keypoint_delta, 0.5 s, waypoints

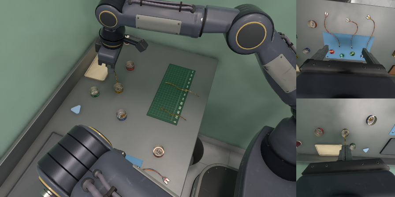R -123 508 453, -17 98 4, -20 1 -98, 1. L -84 469 72, 0 100 0, -37 0 -93, 110. Camera 622, 0 83 55, 100 0 0

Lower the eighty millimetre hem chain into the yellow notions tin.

R500506500500499495501499504 L500500500500500500500500500
